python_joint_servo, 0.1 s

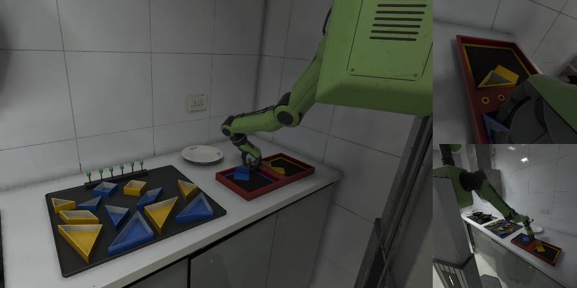R joints 22 28 43 -91 148, 365 -516 36, 10 -15 -98, -95 -32 -5, 12, tips 15 33 125, 23 60 125, 6 60 125, -10 40 66. Torso joints 880. Base. Camera 115 541 550, 34 -87 -36, -92 -38 6
arm.servo_j([0.376, 0.495, 0.742, -1.594, 2.586])
arm.gripper.move(0.012)
arm.move_thumb(0.015, 0.033, 0.125)
arm.move_index(0.023, 0.060, 0.125)
arm.move_middle(0.006, 0.060, 0.125)
arm.move_ring(-0.010, 0.040, 0.066)
torso.move(0.880)
base.move(0.000, 0.000, 0.000)

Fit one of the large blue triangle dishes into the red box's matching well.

arm.servo_j([0.348, 0.506, 0.844, -1.683, 2.588])
